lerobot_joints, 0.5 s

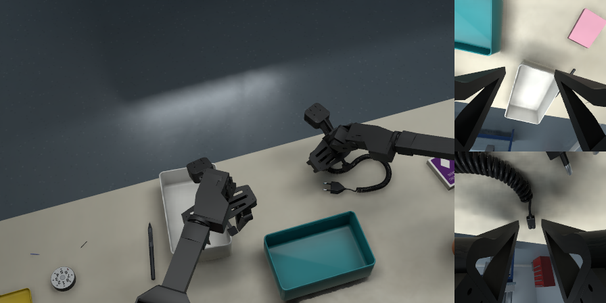R joints 37 35 80 -8 40 24, 533 -140 24, 39 17 -91, -32 95 4, 30. L joints 41 15 79 2 88 43, 375 184 179, -5 0 -100, -4 100 0, 66. Camera -257 402 1565, 50 -19 -85, -40 -92 -3
{"right_j1.pos": 36.9, "right_j2.pos": 35.3, "right_j3.pos": 80.2, "right_j4.pos": -8.4, "right_j5.pos": 40.4, "right_j6.pos": 23.6, "right_grip.pos": 45, "left_j1.pos": 41.2, "left_j2.pos": 14.8, "left_j3.pos": 79.1, "left_j4.pos": 2.1, "left_j5.pos": 88.4, "left_j6.pos": 43.2, "left_grip.pos": 100}

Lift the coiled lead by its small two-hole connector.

{"right_j1.pos": 36.8, "right_j2.pos": 36.4, "right_j3.pos": 80.2, "right_j4.pos": -8.5, "right_j5.pos": 38.9, "right_j6.pos": 23.6, "right_grip.pos": 46, "left_j1.pos": 41.2, "left_j2.pos": 14.8, "left_j3.pos": 79.1, "left_j4.pos": 2.1, "left_j5.pos": 88.4, "left_j6.pos": 43.2, "left_grip.pos": 100}
